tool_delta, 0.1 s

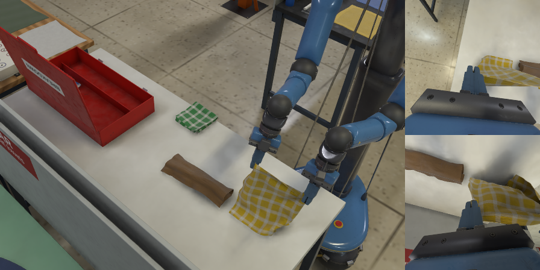R 203 1100 923, -28 91 -31, 95 20 -25, 2. L 357 1097 782, -28 91 -31, -78 -2 63, 3. Base. Camera 1305, 2 72 69, 100 -3 0

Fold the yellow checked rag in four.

R523512506499501500501 L474497506501498500502 B500500500
